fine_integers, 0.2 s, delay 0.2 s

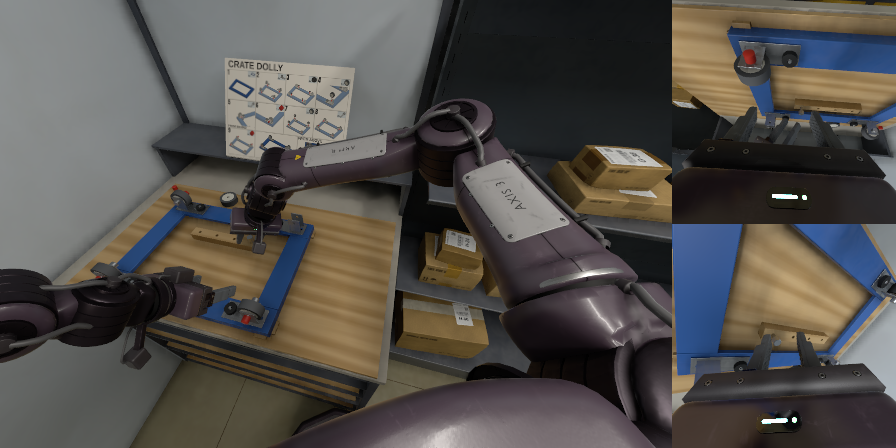R 603 50 124, 32 37 -88, 3 92 39, 36. L 458 129 171, 48 -40 -78, 61 80 -3, 76. Base. Camera 131 -26 641, 63 -23 -74, -34 -94 0
60341,4970,12374,1326,27730,5637,3565,45805,12868,17052,7846,23654,-3148,7610,0,0,0

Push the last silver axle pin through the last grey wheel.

65228,5411,11757,-92,24551,1452,3565,45796,12931,17082,7840,23658,-3158,7610,7,15,-2
